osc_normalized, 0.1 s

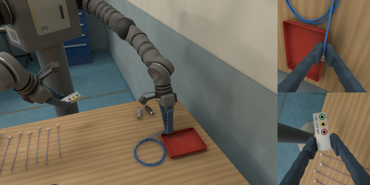R 439 -219 959, -14 57 -81, 96 -11 -24, 27. L 772 17 830, 34 -15 -93, -74 56 -37, 0. Camera 989 -478 1397, -49 65 -59, 79 61 1

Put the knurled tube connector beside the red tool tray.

[0.000, 0.000, 0.000, 0.000, 0.000, 0.000, 1.00, 0.000, 0.000, 0.000, 0.000, 0.000, 0.000, 0.76]
